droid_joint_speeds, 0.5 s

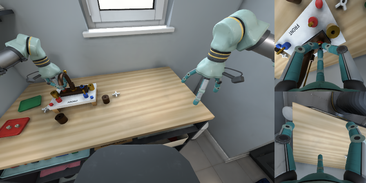R joints 105 54 -83 110 -123 133 100, 439 -281 202, 0 0 -100, 0 100 0, 142, tips 0 -82 147, 71 41 147, -71 41 147. L joints 98 53 -92 67 -123 116 72, 563 443 119, 1 -6 -100, -12 99 -6, 11, tips 0 14 146, 11 -7 146, -13 -7 146. Torso joints 310. Base. Camera 109 0 510, 72 -1 -69, -1 -100 0

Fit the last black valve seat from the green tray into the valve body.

[0.00, 0.00, 0.00, 0.00, 0.00, 0.00, 0.00, 0.00, 0.000, 0.000, 0.000, 0.000, 0.000, 0.000, 0.000, 0.000, 0.000, -0.02, 0.00, 0.01, 0.01, 0.00, -0.02, 0.02, 1.00, 0.000, -0.003, -0.001, -0.002, 0.001, -0.002, 0.003, 0.003, -0.003, 0.000, 0.000, 0.000, 0.000]
